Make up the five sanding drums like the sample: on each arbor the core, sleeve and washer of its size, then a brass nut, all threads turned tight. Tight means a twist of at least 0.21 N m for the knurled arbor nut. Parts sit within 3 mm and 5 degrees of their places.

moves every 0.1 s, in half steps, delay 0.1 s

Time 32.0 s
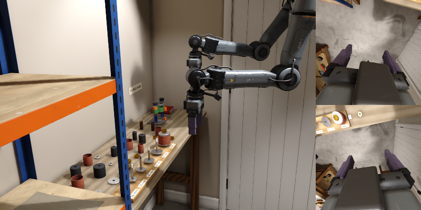C516 R553582642500600500537500593094e640544653 L538609533500600500537500593094e628559540

hold
B499501498
B498504492
B496508485
B494513477
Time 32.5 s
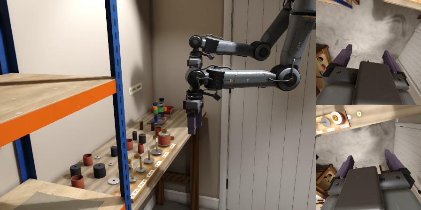C516 R554582643500600500539500592094e641544653 L537609534500600500539500592094e628559540

B493517469
B491520462
B489524456
B488527450
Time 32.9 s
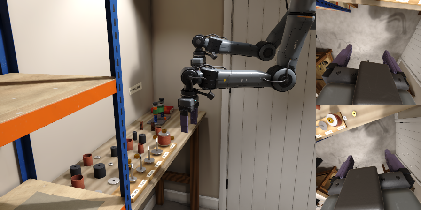C516 R560582648500600500549500587094e648544646 L531609541500600500549500587094e621559535

B487530444
B486533438
B485536433
B484539430
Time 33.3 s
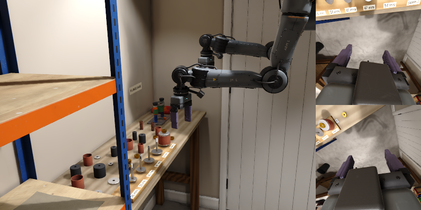C516 R571582652500600500563500578094e656544638 L524609552500600500563500578094e614559532

B484541426
B483542423
B483543421
B483544420
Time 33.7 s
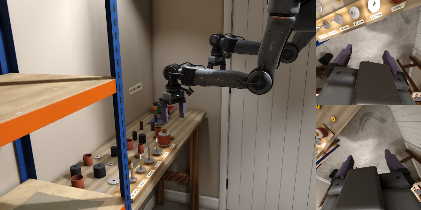C516 R586582656500600500579500561094e665544623 L517609569500600500579500561094e600559529

B482544419
B482543420
B483543420
B483543421
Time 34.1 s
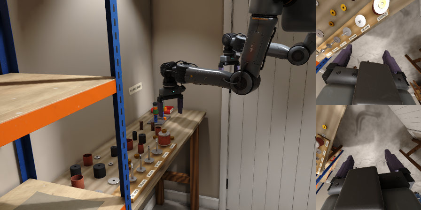C516 R603582655500600500592500539094e672544604 L515609588500600500592500539094e585559529

B483542423
B484540427
B484538431
B485535435
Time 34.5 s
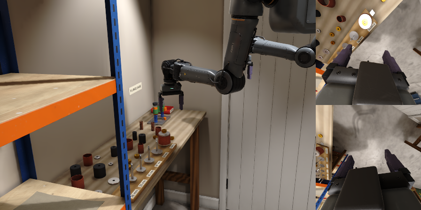C516 R618582651500600500599500517094e673544585 L517609607500600500599500517094e571559533

B486533439
B488530445
B489526451
B490523457
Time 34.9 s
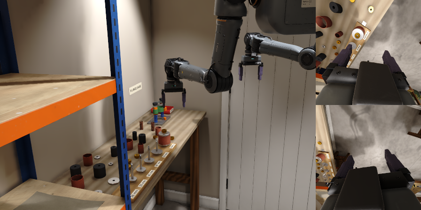C516 R629582646500600500600500498094e671544570 L521609621500600500600500498094e561559538

B491519464
B493515471
B494511478
B495505486
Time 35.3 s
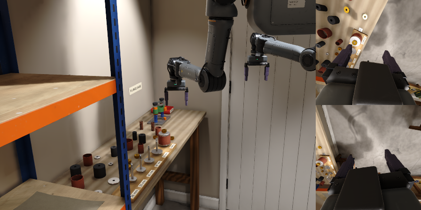C516 R635582642500600500599500488094e668544561 L525609628500600500599500488094e556559542

B498501493
hold
hold
hold
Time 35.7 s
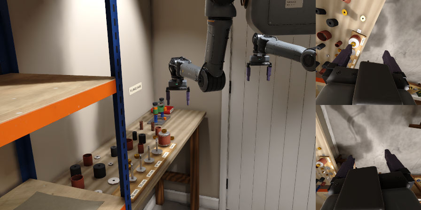C516 R637582641500600500599500486094e668544558 L527609629500600500599500486094e555559543

hold
hold
E504501
E524505
E555512
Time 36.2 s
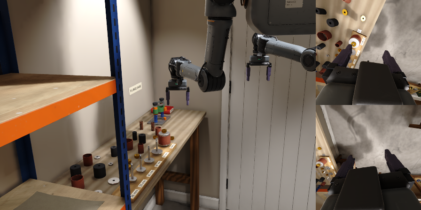C516 R637582641500600500599500486094e668544559 L527609629500600500599500486094e555559543

E585519
E602523
E599523
E575517
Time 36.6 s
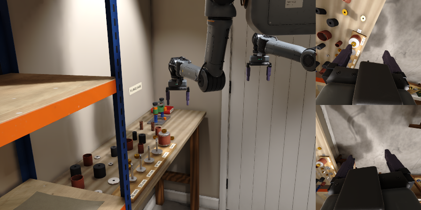C516 R637582641500600500599500486094e668544559 L527609629500600500599500486094e555559543

hold
hold
hold
hold
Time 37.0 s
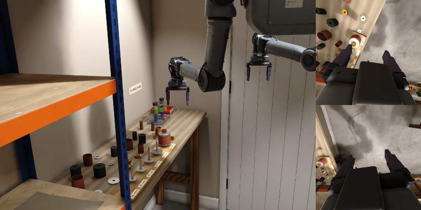C516 R637582641500600500599500486094e668544559 L527609629500600500599500486094e555559543

hold
hold
hold
L477498507504478499496
L452498514506454500489
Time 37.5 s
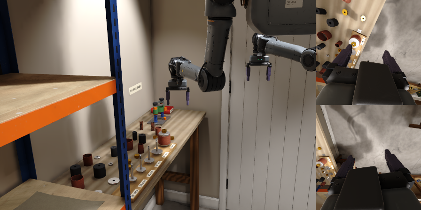C516 R637582641500600500599500486094e668544559 L526609629500600501599500488094e555559543

L429496519509436502500
L415496523511424503482
L409496523512418505500
L409496523511418507493
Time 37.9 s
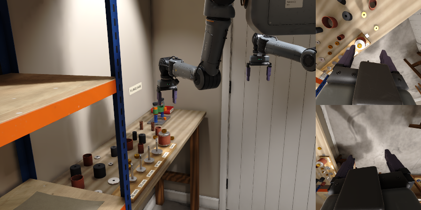C516 R637582641500600500599500486094e668544559 L510608634497600507592500540076e551558548

L407496524509418510500
L406494522509418510493
L408494519507418510500
L411496518505420511496
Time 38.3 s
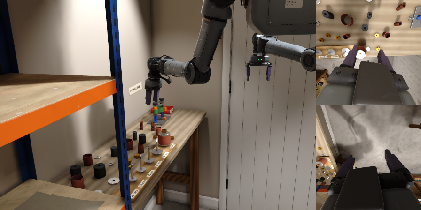C516 R637582641500600500599500486094e668544558 L489607639485599509550500587062e543553556

L427494516503436510500
L451496511500456508500
L476500503500476506500
L494500500501494502500
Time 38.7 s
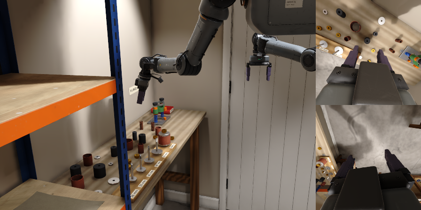C516 R637582641500600500599500486094e668544559 L475606642476597502508500600058e535546567

hold
hold
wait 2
R500502500 L500502500
R500512500e500512500 L500510500e501510502
